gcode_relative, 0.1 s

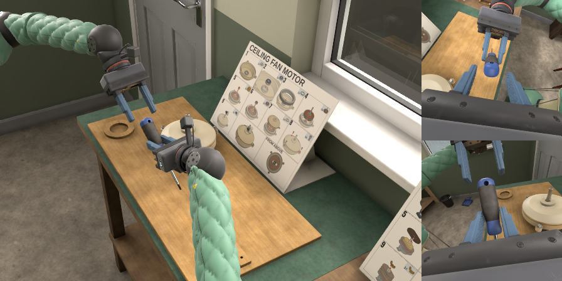R 632 -17 198, -14 96 -25, 99 15 0, 31. L 622 50 255, 11 -73 -67, -99 -15 0, 55. Base. Camera 259 -941 936, 40 70 -60, 87 -50 0

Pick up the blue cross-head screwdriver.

T1 G91 G1 X0.0 Y0.0 Z0.0 A0.0 B0.0 C0.0 S0.0
T2 G91 G1 X1.3 Y-8.0 Z-7.5
